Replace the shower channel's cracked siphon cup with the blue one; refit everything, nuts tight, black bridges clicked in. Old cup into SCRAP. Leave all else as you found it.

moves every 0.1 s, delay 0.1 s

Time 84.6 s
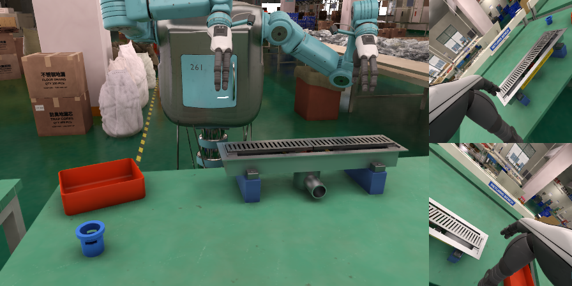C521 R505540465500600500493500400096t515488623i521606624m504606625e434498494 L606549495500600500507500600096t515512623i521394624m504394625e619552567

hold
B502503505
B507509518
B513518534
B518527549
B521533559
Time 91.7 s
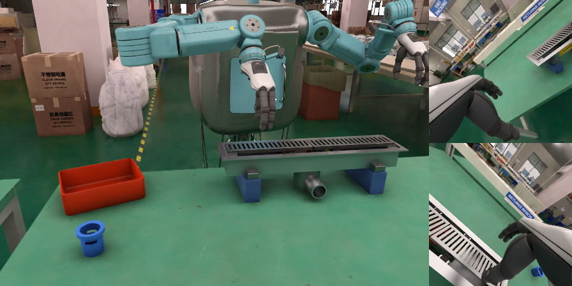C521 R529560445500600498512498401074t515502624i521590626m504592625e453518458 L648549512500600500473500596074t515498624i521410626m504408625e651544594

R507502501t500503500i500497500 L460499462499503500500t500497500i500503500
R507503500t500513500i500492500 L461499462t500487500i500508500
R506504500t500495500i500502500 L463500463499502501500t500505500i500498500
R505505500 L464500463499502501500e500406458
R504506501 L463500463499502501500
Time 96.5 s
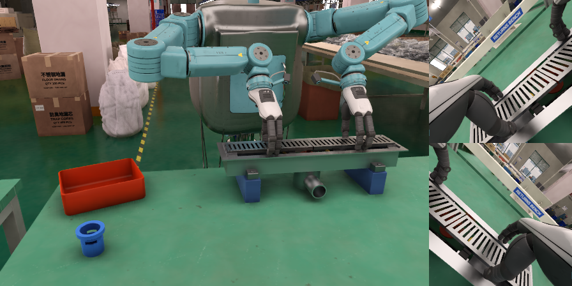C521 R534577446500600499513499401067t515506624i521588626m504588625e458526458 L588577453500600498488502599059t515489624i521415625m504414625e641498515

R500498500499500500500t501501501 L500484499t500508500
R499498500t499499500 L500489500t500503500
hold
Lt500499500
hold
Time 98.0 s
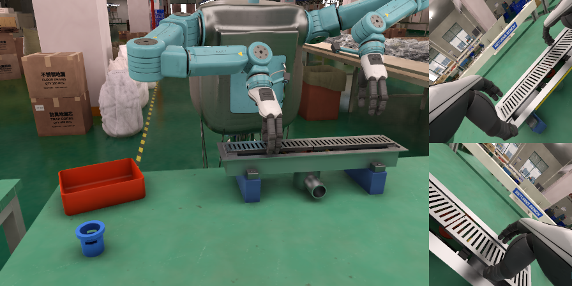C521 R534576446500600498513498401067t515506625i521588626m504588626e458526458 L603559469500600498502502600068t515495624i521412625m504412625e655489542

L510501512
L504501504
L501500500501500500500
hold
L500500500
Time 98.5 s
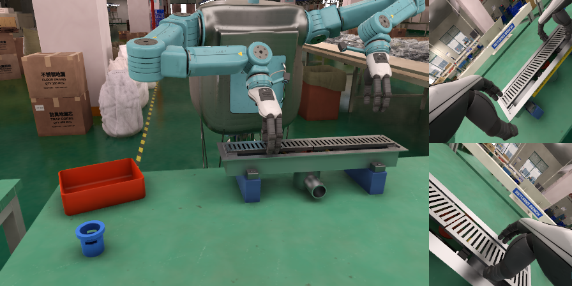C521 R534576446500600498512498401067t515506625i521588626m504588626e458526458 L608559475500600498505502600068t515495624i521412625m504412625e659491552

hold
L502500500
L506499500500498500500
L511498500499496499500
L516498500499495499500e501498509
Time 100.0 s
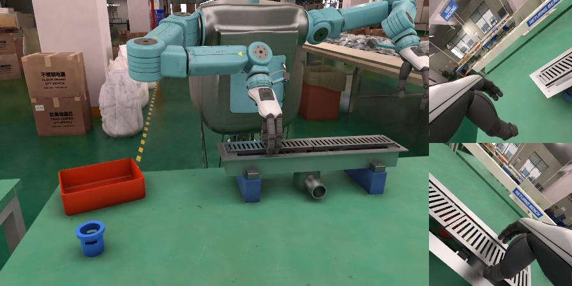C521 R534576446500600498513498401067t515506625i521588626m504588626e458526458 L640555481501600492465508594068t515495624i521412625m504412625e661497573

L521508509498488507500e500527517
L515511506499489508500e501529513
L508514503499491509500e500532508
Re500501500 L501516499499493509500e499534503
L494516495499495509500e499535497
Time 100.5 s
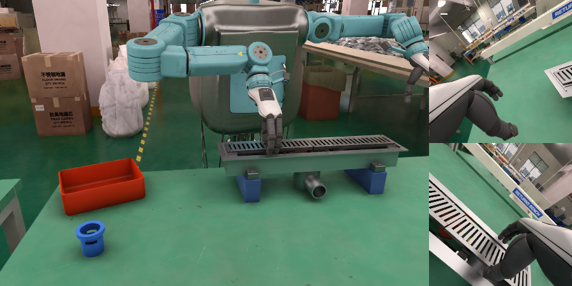C521 R534576446500600498512498401067t515506625i521588626m504588626e458526458 L648561485488599488447504585068t515495624i521412625m504412625e662512582

L485515489499497510500e498537488
L478516485500499510500e498535483
L472513481500502508500e497530476
L467509478500504507500e496527470
L463505476500506506500e496521466
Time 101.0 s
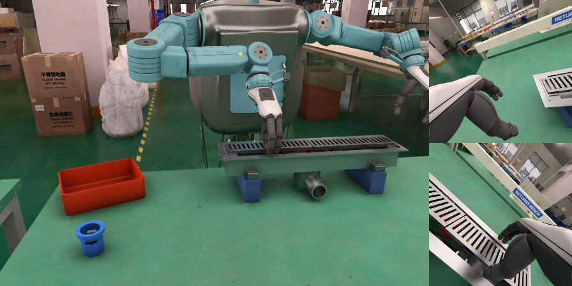C521 R534576446500600498513498401067t515506625i521588626m504588626e458526458 L637568477472595487446495584068t515495624i521412625m504412625e661530575

L459502475500507504500e495516462
L457499476500509502500e494510460
L457496477501510500500e493505458
L458494479501511498500e492500458
L459492481500511496500e491495459
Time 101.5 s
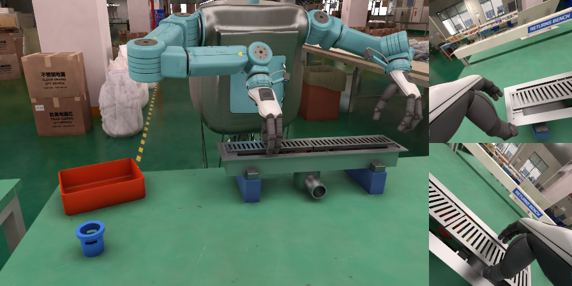C521 R534576446500600498512498401067t515506625i521588626m504588626e458526458 L615568465467594493459492591068t515495624i521412625m504412625e658537555

L462491483500510494500e491490461
L466491486500509493500e490486463
L470490488499509492500e489484466
L473491490499509491500e490483470
L477491491499508491500e490480473
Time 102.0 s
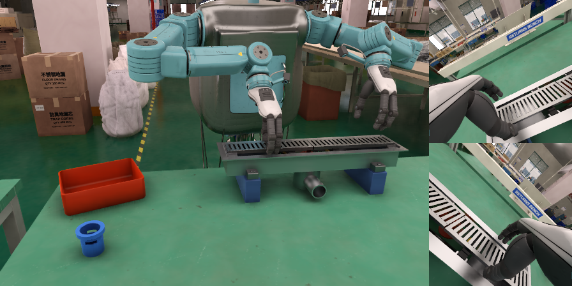C521 R534576446500600498512498401067t515506625i521588626m504588626e458526458 L597564457478597498475496597068t515495624i521412625m504412625e653532534

L481492493499506491500e489482476
L485493494499505491500e490482480
L488494495499505492500e491483483
L491494496499504493500e493485487
L494495497499503494500e494488490
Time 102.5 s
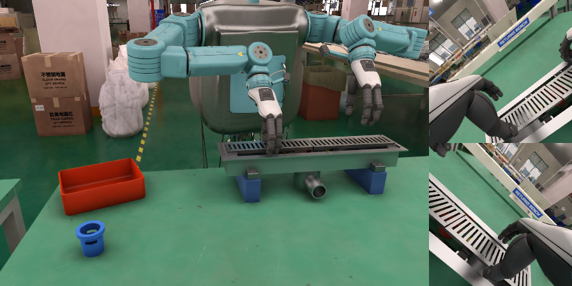C521 R534576446500600498512498401067t515506625i521588626m504588626e458526458 L589560453494600498485501599068t515495624i521412625m504412625e648522522

L496496498500502495500e495490492
L497498499500501497500e496493495
hold
hold
L500500500500500500500
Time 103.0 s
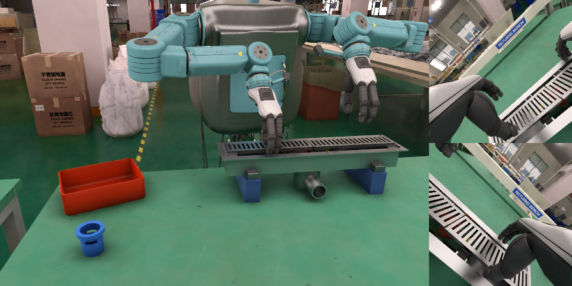C521 R534576446500600498512498401067t515506625i521588626m504588626e458526458 L588559452500600498488502599068t515495624i521412625m504412625e646518519

L500500500
hold
Lt500498500i500502500m500502500
L501507500m500501500
R500500501500501500500 L501515500t500491500i500506500m500503500
L501527500t500497500i500502500
L500535500500500499500t500492500i500505500m500504500
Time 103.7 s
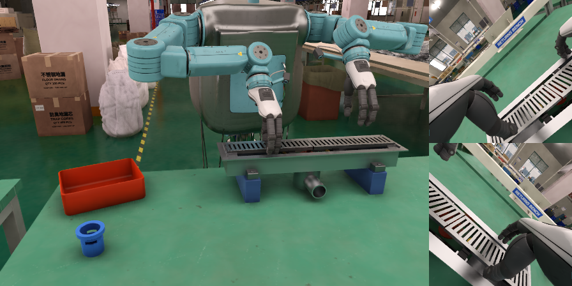C521 R534576446500600498512498401067t515506625i521588626m504588626e458526458 L588562453500600498488502599062t515491624i521415625m504413625e646520519

L500534501t500502500i500499500m500501500
Rt500501500m500498500 L499525500t499500500i500501500m500501500
Rt500504500i500497500m500495500 L500514500t500501500m500502500
L500507500
R500501500t500504500i500497500m500495500 L500503500
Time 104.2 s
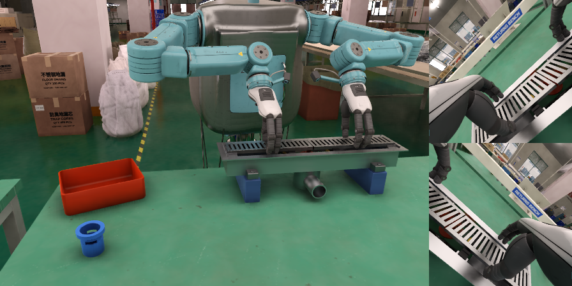C521 R534576446500600498512498401064t516507625i521587626m504586626e458526458 L588576453501600498488502599057t515488624i521418625m504417625e645527520

R500503499t500503500i500496500 L500504500
R500504499t500501500i500500499m500499499 L500504500
R500504500t500507500i500497500m500498499 L500504500
R500504500t500515499i500493500m500496499 L500504500t500498500
R500504500t501521497i500488499m500494499 L500505500
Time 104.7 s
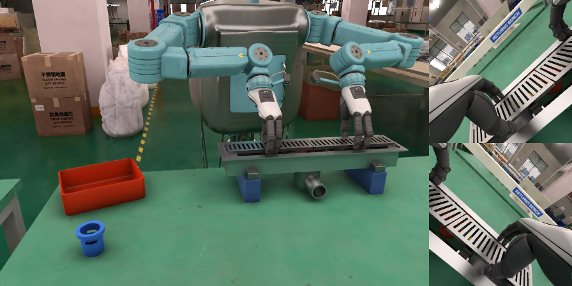C521 R534577446500600498512498401056t516511625i521583625m504581625e458527458 L588577453501600498488502599056t515489624i521418625m504418625e645528520

R500505499t500500499i500498500m500502500
Rt500499500
Ri501500500m500496501 Lt501500500i500505500m500505500
Ri500501500m500496500
Rt500501500m500495500 Lm500505500
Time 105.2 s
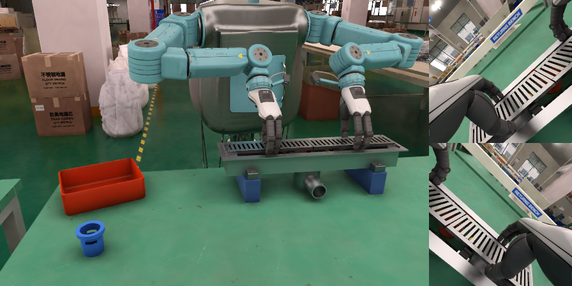C521 R534577446501600497511497401055t515511624i521582625m504580625e458527459 L588577453501600497488503599055t515489624i521418625m504419625e645528520

Rt500504500i500498500m499500500 L500505500t500499500i500505500m500505500
Rt500508500i500495500m500499500 Lt500499500m500504500
Lt500499500m500503500
Li500505500
Lm499500500
hold
Lt501492500i500504500m500503499
Lt501483499i500509499m501506499
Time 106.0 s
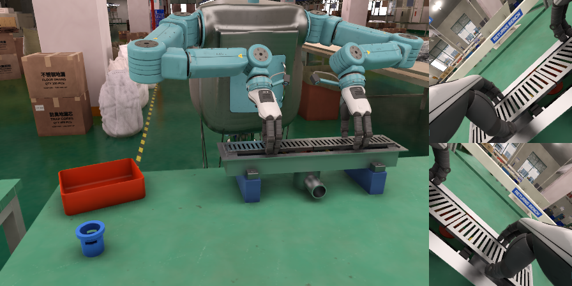C521 R534577446501600497511497401052t515511625i521582625m504575625e458527458 L588577452501600497488504599053t515490624i521420625m504426625e645528520

Lt502475497i500515498m501508498
R500503499 L501504501
R500500500 L500499499t502476496i500511498m500512497e501495499
R500496500 L500495499
R500490499 L500490500
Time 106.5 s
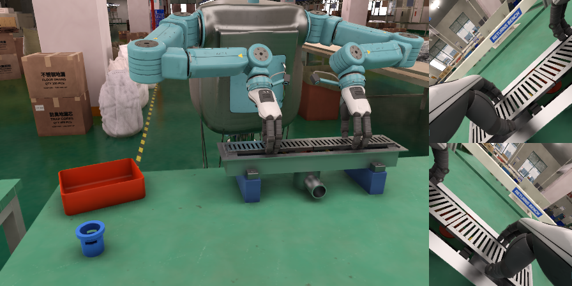C521 R534577446500600498512498401050t515512625i521580625m504576625e458527458 L588577453501600498488502599046t515487625i521426625m504426625e645528520

R500487499t500509499i500496500m500496499 L500487500
Rt501510499i500496500 L500492500
Rt501511499i500495500m500496500 L500497500
Rt501512498i500495499m500496499
Rt501514498i500495499m500496499 L500499499
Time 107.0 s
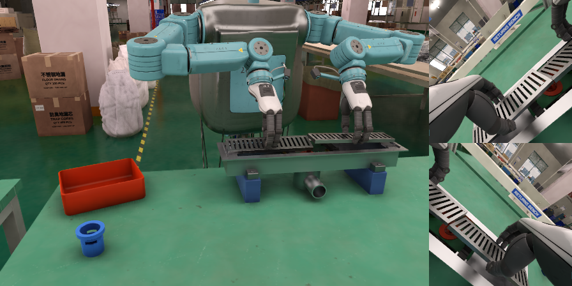C521 R534574446500600498512498401041t515516624i521573625m504571625e458525458 L588574453501600498488502599046t516487625i521426625m504426626e646526520

Rt501515498i500495499m500496499
Rt501515498i500496500m500497500
R500500499500500500500t501517497i500496499m500497500
Rt501517497i500496499m500497500
Rt501519496i500495499m500496499
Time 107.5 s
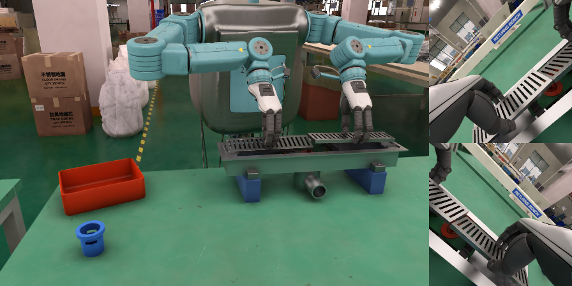C521 R534573447500600499512499401030t515521624i521566624m504566624e458525458 L588573453501600498488502599046t516487625i521426625m504426626e646526520

Rt501519496i500495500m500496500
Rt502520495i500496499m500496499
Rt500498500i500511502m500510502
R500501495t500496501i500514503m500513502 L500504500500501498500
R500502494498501499500t500499501i500509502m500508502 L499508500501502496500
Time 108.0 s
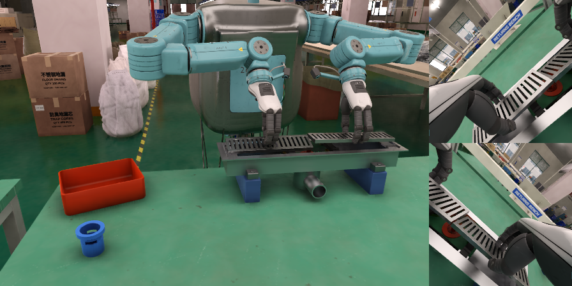C521 R534573447500600499512499401032t515520624i521567624m504567624e458525458 L588573453501600498488502599046t516487625i521426625m504426626e646526520

R500502496t500498500i500506500m500506500 L499508500501502497500t500476496
R500502497499500500500t500503500i500502500m500502500 L500506500
R500503497t500500499i500506500m500506500 L500505500
R500504497t500502499i500503500m500503500 L500504500t500482498i500508499m500509498
R500505497t500499499i500506500m500506500 Lt500494500i500503500m500503500
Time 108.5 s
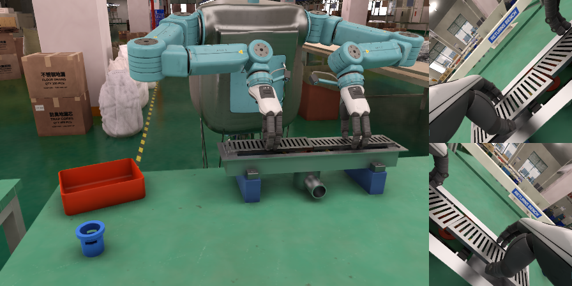C521 R534575446500600498512498401050t515512625i521577625m504577625e458526458 L588577453504600499490502599046t515487625i521426625m504426626e645527519

R500505497 Lt500501500i500499500m500499500
R500504498 Lt500501500i500499500m500499500
R500503500t500503500 Lt500501500i500498500m500498500
R500501501t500505500 L500500501500499502500t500502500i500498500m500498500
R500501501 L501499501499498504500t500503500i500496500m500496500
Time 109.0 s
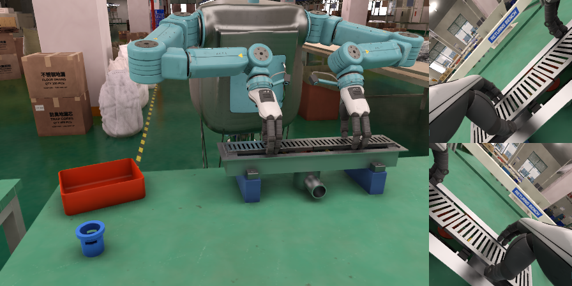C521 R534577445500600497512497401057t515509624i521581625m504581625e458527458 L588577453504600499490502599051t515489625i521424625m504424626e645527519

R500500501t500505500 L501499501499498504500i500497500
Rt500505500
Rt501505500
Rt501505500
Lt501503500
R500500500 L499501500
R499500501501500500500t501505500 L498501499
R499501502 L498502499
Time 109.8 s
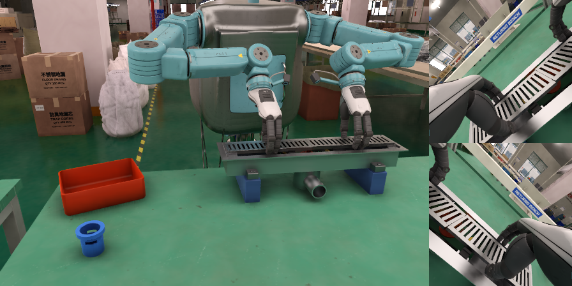C521 R534577446500600497512497401055t515512624i521582625m504582625e458527459 L588577453500600498488502599055t515490625i521421625m504421626e646528520

R499503501 L499503499501500499500t501504499
R500504501 L499504500
R500505500i500499500 L500504500500500500500
R500505500 L500504500
L500504500
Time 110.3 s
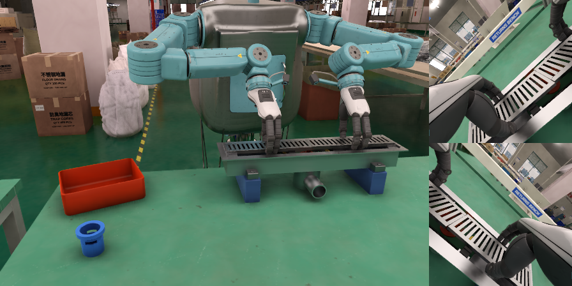C521 R533577447501600497512497401054t515513624i521582625m504582625e458528459 L587577453501600498488502599055t516491624i521421625m504421626e645528520

Rt501502500i501498500
Rt500501500i500495500m500495500 Lt500494501i500505501m500505500
Rt500501500 Lt500488501
Rt500501500i500495500m500495500 Lt499499500i500505500m500505500
Rt500501500i500495500m500495500 Lt500495499m500502499
Lt501486498i500508498m500505498
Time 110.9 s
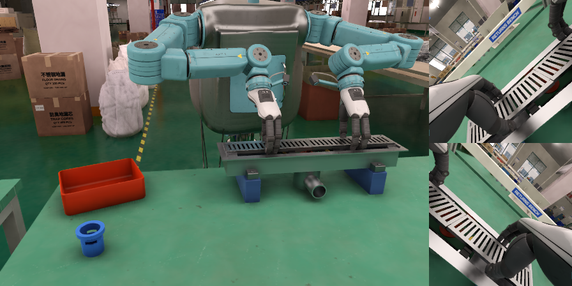C521 R533577446501600497512497401052t515512624i521581625m504576625e458528459 L587578453500600498488502599049t515488625i521425626m504425626e645528520

Rt500501500i500499500m499500500 Lt501476496i500512497m501507498
Rt501510499i500495500m500498499 Lt501475496i500513497
Rt501519498i500489499m500495499 Lt501474496i500515497m500509498
Rt502525496i500484498m500492498 Lm500510498
Rm500491498
R500502500t502525495i500487498m500488497 L500499499
R500498500 L501496499
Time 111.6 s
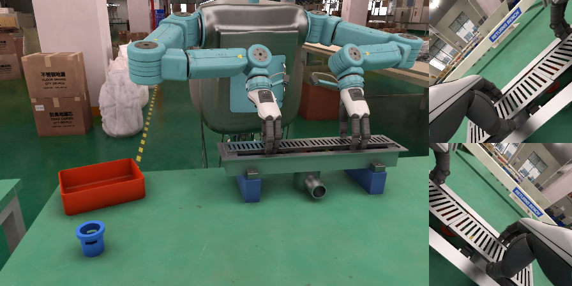C521 R533577447501600498512498401046t515515624i521576625m504576625e458528459 L587578453501600498488502599046t516486624i522426625m504425625e645528520

R500494500 L501491500
R500489500 L500487500
R500488500 L500488500
L500492500
L500497500
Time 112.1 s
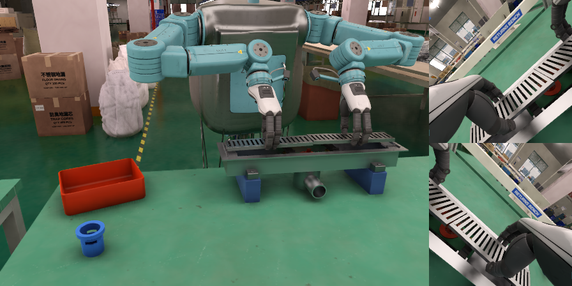C521 R533574447500600498512498401045t516515624i521576625m504576625e458526458 L587574453501600498488502599046t516486624i522426625m504425626e645527520

R500499501
hold
L501499500
R497497500500498500500t500524495 L503497501500502500500t502475495
R494495499500494500500 L506495501500506500500
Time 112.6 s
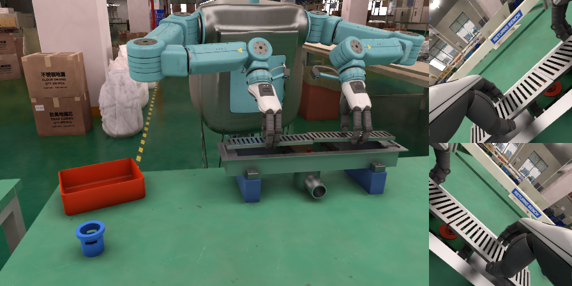C521 R533573447500600498512498401045t516515624i521576625m504576625e458526458 L587574453501600498488502599046t516486624i522426625m504425626e645526520

R494496499500489500500 L506496501500511500500
R495498500500484500500e479493505 L505498501500516500500
R496499500500481500500e477492506 L504500501500519500500
R496500500500480500500 L504500501500520500500
R496500500500480500500 L504500501500520500500
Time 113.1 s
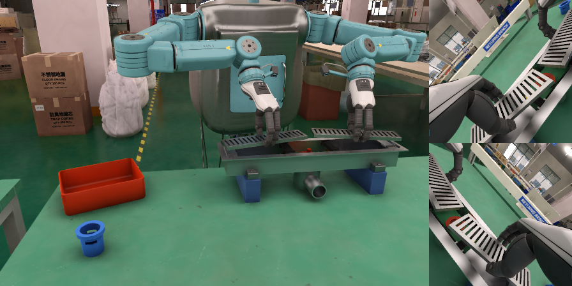C521 R531572446501600498533498406045t515515624i521575625m504576625e449523460 L590572453500600498510502599046t516486624i522426625m504425626e650524525

R496500500500481500500 L504500500500519500500e507493508
R496499499500481500500 L504500501500519500500
R496500499500481499500 L504500501500519500500
R496500500500481499500 L504500501500520500500
R496500500500481500500 L504500501500520500500
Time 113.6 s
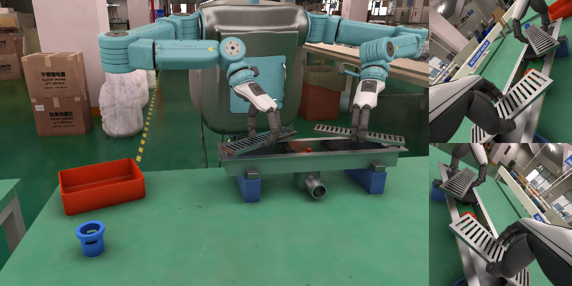C521 R529572446501600498564498423045t515515624i521575625m504576625e439522464 L592573454500600498544502590046t516486624i522426625m504425626e653522529

R496500500500480500500e489492506 L503500500500519500500
R496500499500480500500 L503500500500519500500
R496500500500481500500 L503500501500520500500
R496500500500481500500 L504500501500520500500
R497500500500481500500 L504500501500520500500
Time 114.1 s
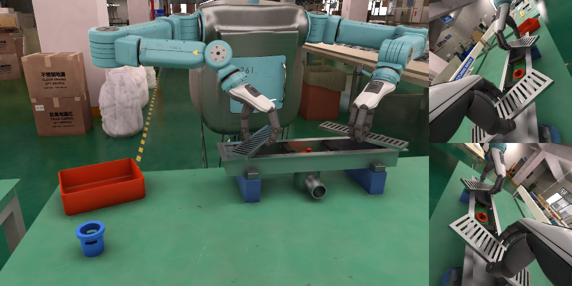C521 R527573446502600499587498450045t515515624i521575625m504576625e432519467 L594573454499600499573502569046t516486624i522426625m504425626e653522529

R496500499500481500500 L504501501500519500500
R496500499500480500500 L504501501500519500500
R496500500500480500500 L503501501500520500500
R497500500500480500500 L503500501500520500500
R497501500500481501500 L503501501500519499500e492500489
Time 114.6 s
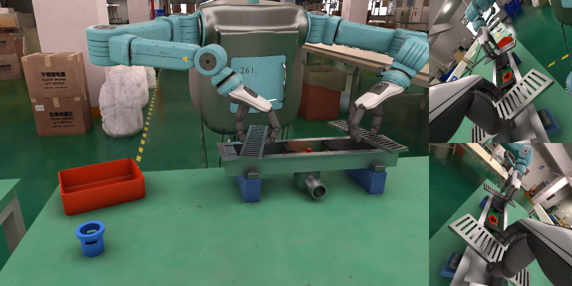C521 R525573446502600500599498484045t515515624i521575625m504576625e431518468 L596574455498600499592502539046t516486624i522426625m504425626e650525526

R497501500500482500500 L504502501500517499500
R497503500500485500500 L503504501500515500500
R497508500500491500500 L502508500500509500500t502476495i499514497
R499511500 L501511500
R500508501
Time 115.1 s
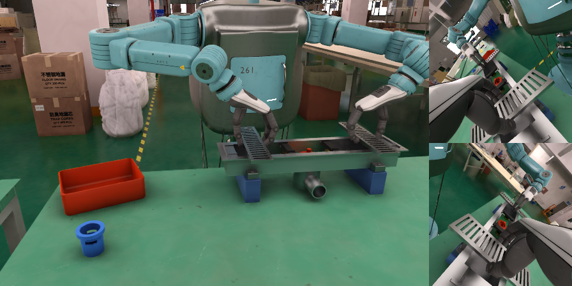C521 R523575446502600501599498511045t515515624i521575625m504576625e433520467 L597576455498600499599502512046t516486624i522426625m504425626e647526521

R500503501 L500502501
L500500500
hold
hold
R500500500t500512499i499494499m501494499 L500501500t500488499i500507499m500505499
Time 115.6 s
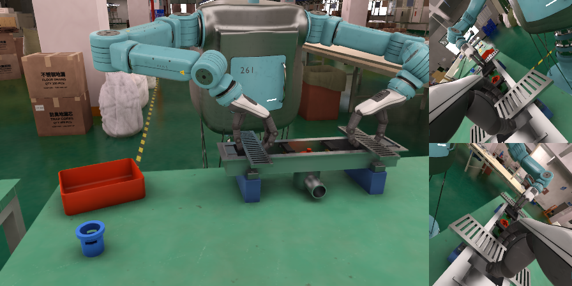C521 R523577446502600501599498512045t515515624i521575625m504576625e433521467 L597578455498600499599502512046t517486624i521426625m504426626e646527521

R500501500t500499500i500499500m500499500 Lt499500500i500501500m500501500
Ri500501500m500501500 Lt500501500i500499500m500499500
Rt500499500i500502500m500502500 Lt500501500i500498500m500498500
Rt500499500i500503500m500503500 L500500500t500501500i500498500m500497500
R500498500t500498500i500503500m500503500 L500498500t500502500i500497500m500497500
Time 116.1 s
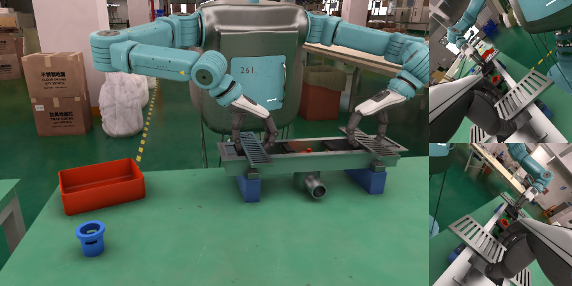C521 R523577446502600501599498512050t515512624i521577625m504578625e433521467 L597578455498600499599502512051t517489624i521424626m504424626e646527521

R500492500t500497500i500503500m500503500 L500493500t500503500i500495500m500494500
R501487500t500504500i500497500m500496500 L499488500t499495500i500504500m500504500
R505489500t500511500i500490500m500490500e504492497 L495488499t499489500i500511500m500511500
R511494500t500513500i500488500m500488500 L490491497t499487500i500512500m500513500
R522497499t500512500i500495500m500494500 L480495494500500501500t499488500i500506500m500506500
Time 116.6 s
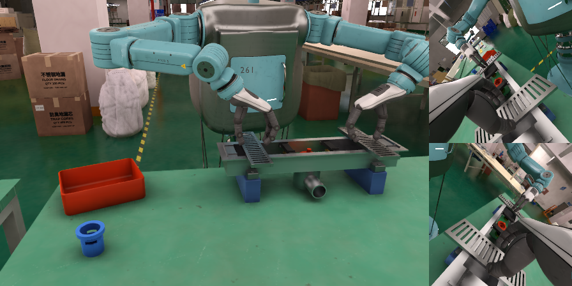C521 R525573446502600501599498512041t515517625i521573625m504573626e434519467 L596574455498600499599502512040t516483625i521428626m504428626e646526521

R531499498500500499500t500504500i500496500m500496500 L470497492500500502500t500498499i500503499m500502499e488498485
R538500498500500498500t500504500 L464499491t500492498i500507498m500504498
R538500498500500498500t500502499i500497499m500498499 L463500490499500501500t500497500i500501500m500501500
R532501499t501510498i500493499m500496499 L468501491499500501500t500495500i500503500m500502500
R524502499t500501500i501500500m500499500 L476502494t501488497i499507498m500504499
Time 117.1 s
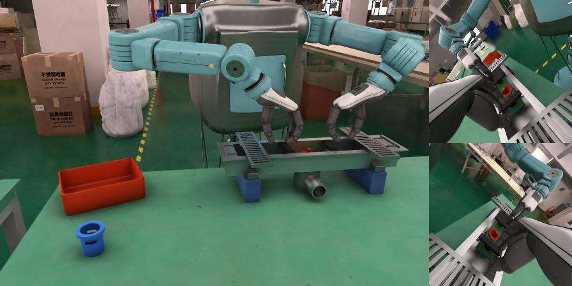C521 R542573445504600501599496512025t515527624i521566625m504567625e447520461 L580573450496600499599504512024t515473624i521435625m504434625e640525513

R514506500499500499500i500502501m500501501 L487505497500500501500t500499500i500499500m500501500
R505509500 L495508499t500504501i500495501m500498500
Ri500501500m500501500 L499507500t499507502m500497501
hold
R500500500
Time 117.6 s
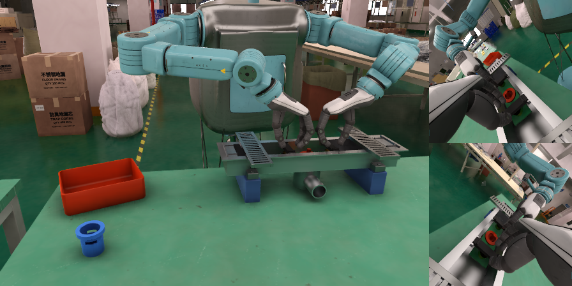C521 R547575445505600501599495512024t515527624i521567625m504567626e453522459 L575576449495600499599505512024t515473624i521434625m504434625e636527510

hold
hold
R499505500 L500504500
R499510501e500501500 L500509500
R499512501 L500512500
R500511500501501499500 L500511500500501501500
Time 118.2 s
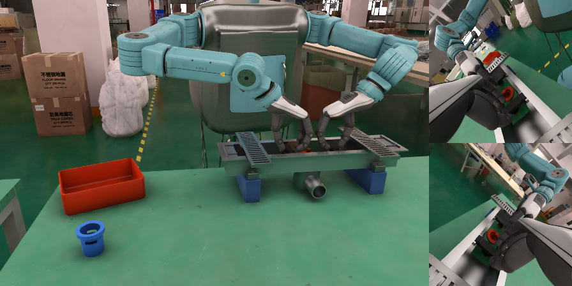C521 R547578445505600500599495512025t515527624i521567625m504567625e452523459 L575578449495600499599505512025t515473624i521433625m504433625e636528511

R500507500 L500507500
R500503500500500500500
hold
Rt500503500i500498500m500497500 Lt500496500i500502500m500503500
Rt500505500i500496500m500495500 Lt500494500i500505500m500505500
